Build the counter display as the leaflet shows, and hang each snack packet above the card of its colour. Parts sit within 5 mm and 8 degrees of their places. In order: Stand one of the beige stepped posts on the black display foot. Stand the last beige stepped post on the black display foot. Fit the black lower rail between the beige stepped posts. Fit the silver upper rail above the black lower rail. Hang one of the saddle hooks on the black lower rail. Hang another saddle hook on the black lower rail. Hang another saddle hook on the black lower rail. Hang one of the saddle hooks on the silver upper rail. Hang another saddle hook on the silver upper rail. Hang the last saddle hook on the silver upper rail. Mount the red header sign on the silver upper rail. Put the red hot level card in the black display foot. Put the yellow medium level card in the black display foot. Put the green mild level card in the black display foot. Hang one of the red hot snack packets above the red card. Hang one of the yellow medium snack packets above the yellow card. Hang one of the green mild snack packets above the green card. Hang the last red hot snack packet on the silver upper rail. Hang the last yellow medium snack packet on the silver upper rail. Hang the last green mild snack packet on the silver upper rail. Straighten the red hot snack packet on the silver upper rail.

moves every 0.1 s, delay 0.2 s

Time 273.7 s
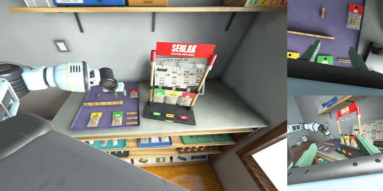C542 R610572274430481569570500571101e612602172 L457613377506589545600494499075e390545315 E521542

B504500500
B515498500
B531496500
B545495500
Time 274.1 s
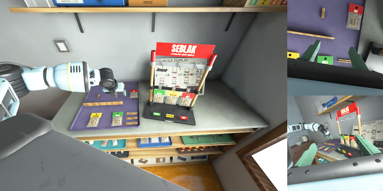C542 R610572274430481569570500571101e612602173 L457613377506589546600494499075e390546316 E521542

B552495500
B553494501
B547495501
L499499498 B536496500
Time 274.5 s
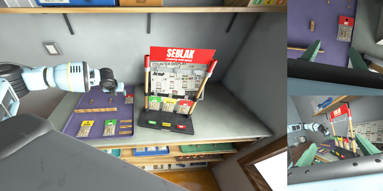C542 R610572274430481569570501571101e610602169 L457613377506589545600494499075e388545312 E521542

B522497500
hold
hold
hold
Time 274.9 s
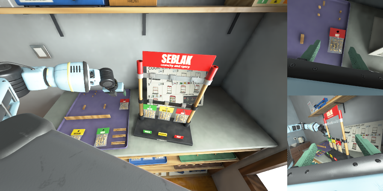C542 R610572274430481569570501572101e611602171 L457614377505589545600494500075e390545314 E521542

hold
hold
hold
hold
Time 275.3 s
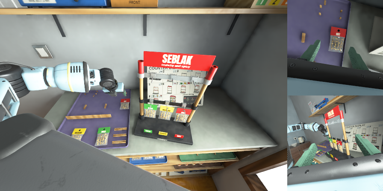C542 R610572274430481569570500571101e612602172 L457613377506589546600494499075e390546315 E521542

hold
L500505502497500500500
L501511505494499500500
L502516508490499501500
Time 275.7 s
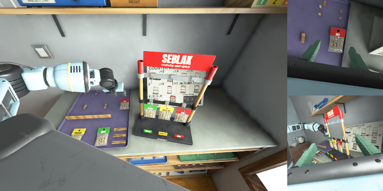C542 R610572274430481569570500571101e612602172 L457613377506589545600494499075e390546315 E521542

L501520510486499502500
L501520511484498501500
L501519509483498501500
L501520507483498501500
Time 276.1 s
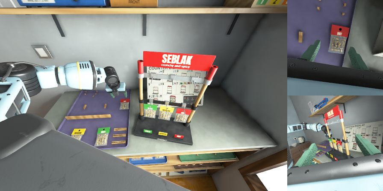C542 R610572274430481569570500571101e612602172 L458620381504595532600495502075e397547319 E521542

L501521504485498501500
L500517502489499501500
L500512501493499500500
L500506501
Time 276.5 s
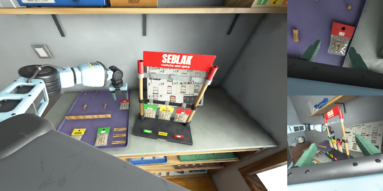C542 R610572274430481569570500571101e611602172 L458630384502600506600498506075e409552325 E521542

L500502500499500501500
L500500500
hold
hold
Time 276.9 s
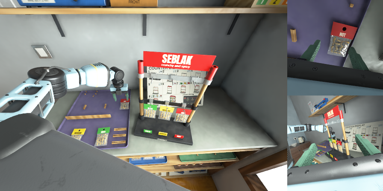C542 R610572274430481569570500571101e612602172 L458632384502600501600498506075e413555326 E521542

hold
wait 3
L504506496500500499469
L508512493500500499460
L510515491500500500460e504503501
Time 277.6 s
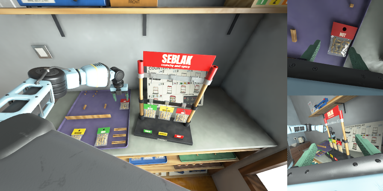C542 R610572274430481569570500571101e612602172 L458632384501600501600499506074e413555326 E521542

L510514492500500500460
L506512495
L502510498
L499506500
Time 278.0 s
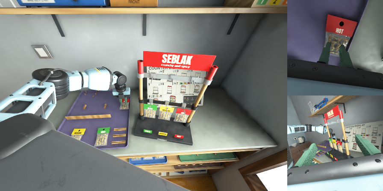C542 R610572274430481569570500571101e611602172 L462638381502600501600498506017e414556326 E521542

L497503500
L493503500
L489503500
L488503499
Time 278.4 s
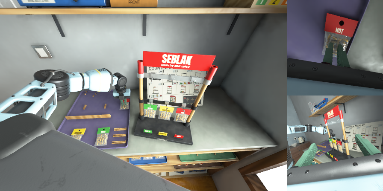C542 R610572274430481569570500571101e611602172 L462640381502600501600498506013e414558326 E521542

L488503499
L488503499
L489503499
L492500500
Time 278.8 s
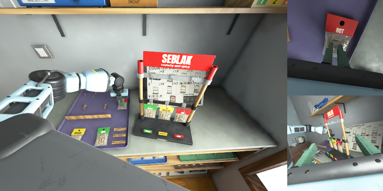C542 R610572274430481569570500571101e611602172 L458640381502600501600498506013e411558325 E521542

L496497501499500500531
L499491504
L502485508500500500540
L502483509500500500540
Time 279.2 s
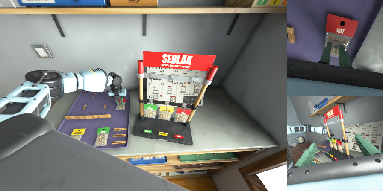C542 R610572274430481569570500571101e612602172 L455639380502600500600498506021e409557324 E521542

L501486508
L501492506
L501497502
hold
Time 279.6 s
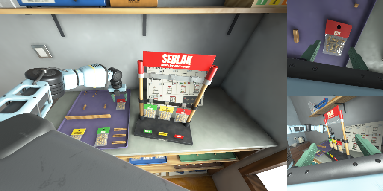C542 R610572274430481569570500571101e611602172 L456633384502600500600498506075e411555325 E521542

hold
L499504500
L499508500
L499512500e503502501
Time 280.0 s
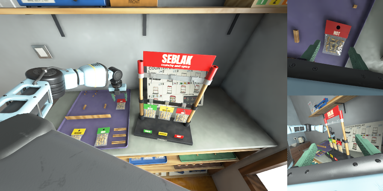C542 R610572274430481569570500571101e612602172 L456632384502600500600498506075e411555326 E521542

L500515500
L500515500
L500514500501500500500
L500512500
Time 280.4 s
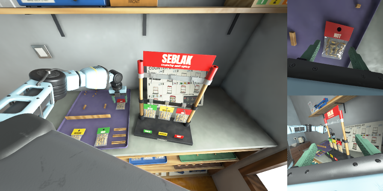C542 R610572274430481569570500571101e611602172 L455637384502600500600498506075e412556326 E521542

L500510500
L500507500
L500505500
hold
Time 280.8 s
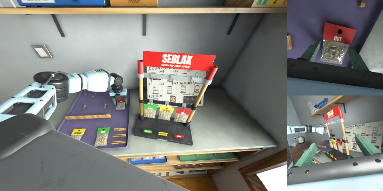C542 R610572274430481569570500571101e612602172 L455642384502600501600498506075e413559326 E521542

hold
L500500500500500500460
L500500500500500500460
L500500500500500500460
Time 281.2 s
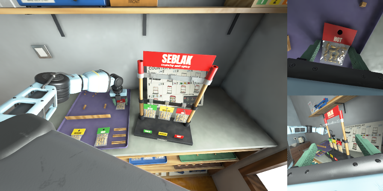C542 R610572274430481569570500571101e612602172 L455643384502600501600498506073e414560326 E521542

L500500500500500500490
L500500500500500500490
L500500500500500500490
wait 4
L500497500
L500493500
L500487500
L500482500
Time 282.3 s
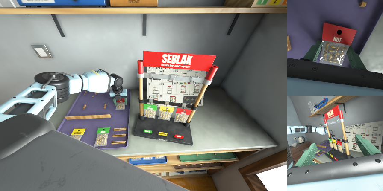C542 R610572274430481569570500571101e611602172 L455643384502600501600498506067e414560326 E521542

L499477500
L500474500
L500471500e496483499
L500469500
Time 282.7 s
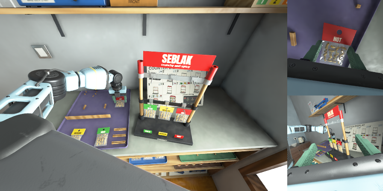C542 R610572274430481569570500571101e611602172 L455635384502600501600498506067e411556325 E521542

L500474500
L500485499
L500492501
hold
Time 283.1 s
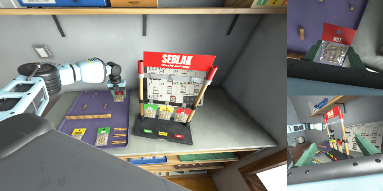C542 R610572275430481569570500571101e612602172 L455623385502600501600498506067e409550325 E521542

L500500500
hold
hold
hold
B497498503
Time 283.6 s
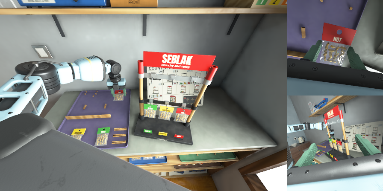C542 R610572275430481569570500571101e612602172 L456621385502600501600498506067e409549325 E521542

B489492512
B479483524
B471476535
B465471541
B464469543
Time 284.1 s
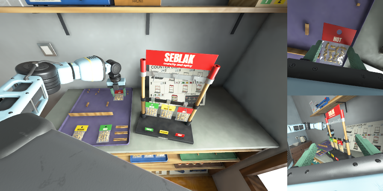C542 R610572274430481569570501571101e612602171 L456622384502600500600498506067e410549324 E521542

B466471541
B472477534
B481484523
B491493511
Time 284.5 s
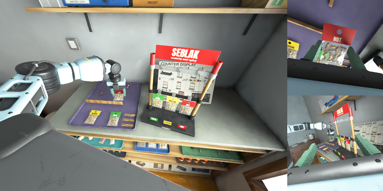C542 R610572275430480569570500572101e613602172 L456621385502600501600498506067e408549322 E521542

hold
hold
hold
hold
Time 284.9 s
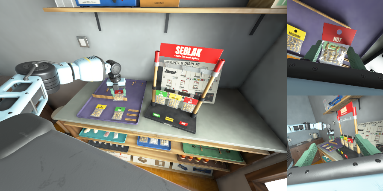C542 R610572275430480569570500571101e611602173 L455621385502600501600498506067e409549325 E521542

hold
hold
hold
hold
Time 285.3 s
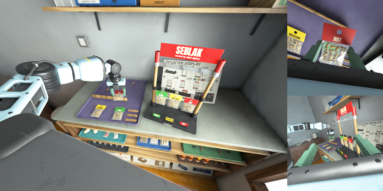C542 R610572275430481569570500571101e611602173 L455621385502600501600498506067e409549325 E521542

hold
L504498498501502501500
L508496497503505502500
L513493494505509504500
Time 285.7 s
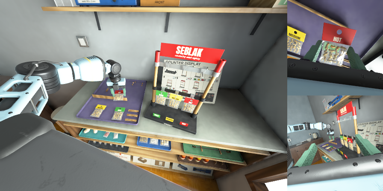C542 R610572275430481569570500571101e612602172 L456621385502600501600498506067e409549325 E521542

L518490492507512505500
L523488489508513505500
L526487488509514505500
L527487487510515505500
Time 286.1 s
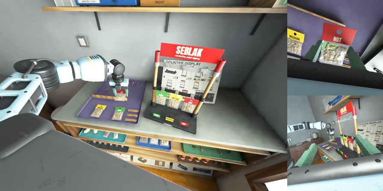C542 R610572275430481569570500571101e612602172 L461618382497600508600503494067e409547325 E521542

L528486486510514503500e506488501
L529485485510514502500e506487501
L531484484510514501500e507489501
L532485483510514500500e508491502
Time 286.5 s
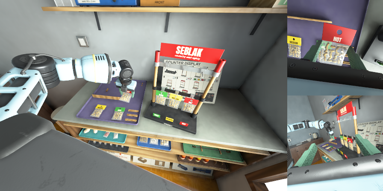C542 R610572275430481569570500571101e612602172 L473613376494597524596513474067e412543326 E521542

L534482483512514499500
L534483481512513498500
L536481481512513497500
L536482481512513496500
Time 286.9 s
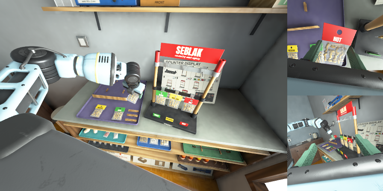C542 R610572275430481569570500571101e612602172 L486606369500591541588519457067e415538326 E521542

L537482480512512494500
L538481480512511493500
L538480480513510492500
L538480480513509491500e520495502
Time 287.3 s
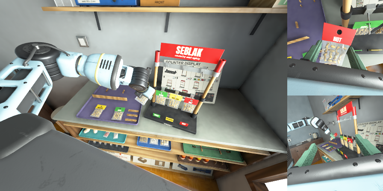C542 R610572275430481569570500571101e612602172 L502597360514582556580524445067e420535327 E521542

L539481480512508490500
L539481481512506489500
L538482482512505488500
L537481484512504487500
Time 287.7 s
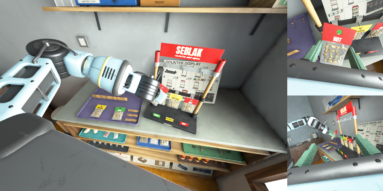C542 R610572275430481569570500571101e612602172 L517590352530569566575525439067e429534329 E521542

L536481485512502487500
L534482487512500487500
L533483490511499486500
L531485493510498486500
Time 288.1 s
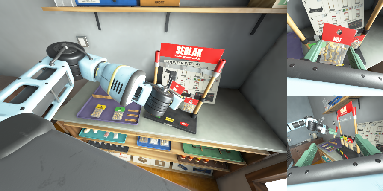C542 R610572275430481569570500571101e612602172 L533582345546549574576523439067e441537329 E521542

L529486495510496486500
L527488498510493486500
L525489501509492486500
L521491504508492487500
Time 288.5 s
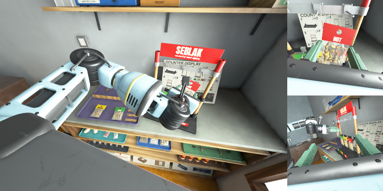C542 R610572275430481569570500571101e612602172 L549574341551523583582515445067e455541328 E521542

L518493506507491489500
L513495505505493492500
L508497503503496495500
L503498502501498497500
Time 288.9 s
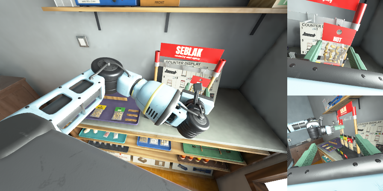C542 R610572275430481569570500571101e612602172 L559570343542503591591504458067e470547324 E521542

L500500501500499499500
hold
L500500500
hold
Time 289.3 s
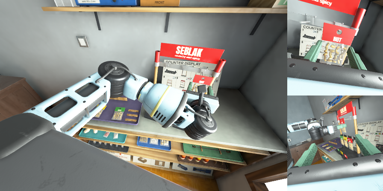C542 R610572275430481569570500571101e612602172 L561569343538499592592500462067e473549323 E521542

hold
L501500500
L501500501
hold
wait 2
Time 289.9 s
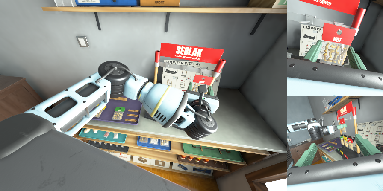C542 R610572275430481569570500571101e612602172 L562569344538499592592500462067e473549322 E521542

L501500501
L501501503
L501501505
L502501506
L502501507
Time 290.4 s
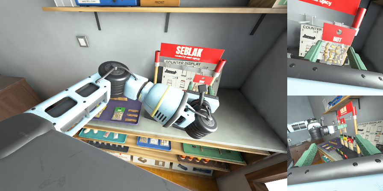C542 R610572275430481569570500571101e612602172 L562569344538499592592500462067e473549323 E521542

L503501507
L504501509
L505501511e502497499
L505501512500500501500
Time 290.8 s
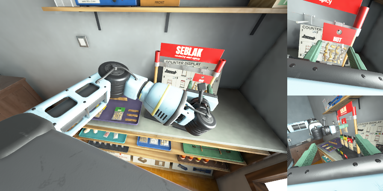C542 R610572275430481569570500571101e612602172 L563569347538499592592500462067e473549323 E521542

L505500512
L504501509
L502502505
L501502502
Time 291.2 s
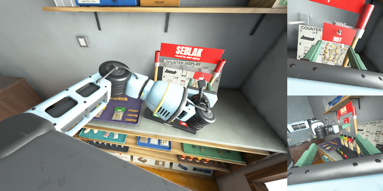C542 R610572275430481569570500571101e612602172 L565570353538499593593501462067e474549322 E521542

hold
L500500500
hold
L500500500500500500510
L500500500500500500508
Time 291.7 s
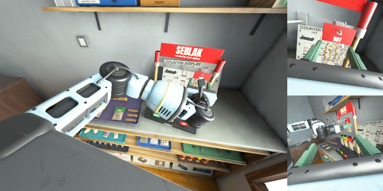C542 R610572275430481569570500571101e612602172 L566570354538499592592501462067e474549322 E521542

hold
hold
L499500499
L498500496
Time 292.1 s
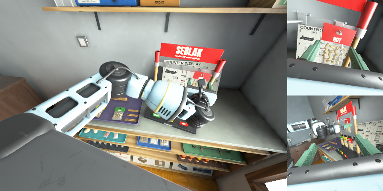C542 R610572275430481569570500571101e612602172 L566570354538499592592501462075e474549322 E521542

L496500492
L493500485
L489501480498499500500
L481504480494499501500
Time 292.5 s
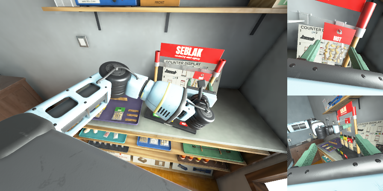C542 R610572275430481569570500571101e612602172 L565570352538499592592501462075e474549322 E521542

L473508482491499502500
L464512487487498503500
L457514492484497504500
L451516497483497505500e460499512
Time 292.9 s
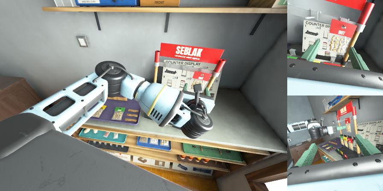C542 R610572275430481569570500571101e611602172 L556572343537507593593500463075e469549324 E521542

L448517501484497505500
L447516504485498504500
L447517506485498504500
L448517508485497504500
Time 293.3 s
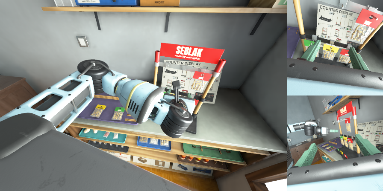C542 R610572274430481569570500571101e611602172 L536579341533531589594497466075e452550329 E521542

L448517510486497504500
L449516511487498503500
L449517511487498503500
L449517512488498503500
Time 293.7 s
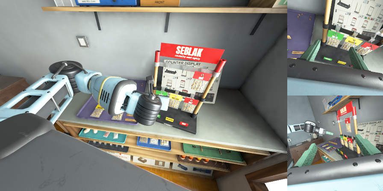C542 R610572274430481569570500571101e612602172 L516585343528549582595496470075e428551330 E521542

L449517513488499504500e446495479
L450517513488499504500
L450517513488498503500
L450518513488498503500
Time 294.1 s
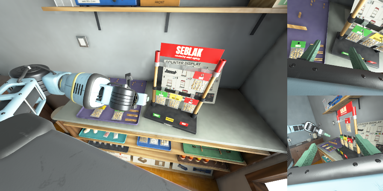C542 R610572274430481569570500571101e612602172 L491593349523567570596495473075e402550322 E521542

L450518513488498503500
L451520514487498503500
L452521514487498504500
L452521513487498504500
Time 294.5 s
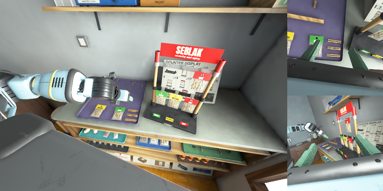C542 R610572274430481569570500571101e612602172 L469601355518580558597494477075e384550310 E521542

L452522513487498503500
L453523513486498503500
L454525512485499504500
L455527511485499505500e500500500
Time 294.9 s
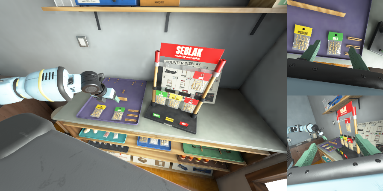C542 R610572274430481569570500571101e612602172 L450609360514589543598495480075e374550301 E521542

L457529509485498505500e504500505
L462529508484498504500
L468529505485498504500
L477522503489498504500
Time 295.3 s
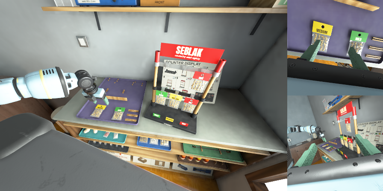C542 R610572274430481569570500571101e612602172 L430621365508597522599496483075e374551300 E521542

L486514502493499503500
L494507500496500502500
hold
L500500500500500500500
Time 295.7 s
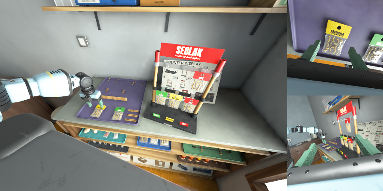C542 R610572274430481569570500571101e612602172 L418631367502600503599498487075e378553305 E521542

hold
hold
L500503500
L501507500500501500500
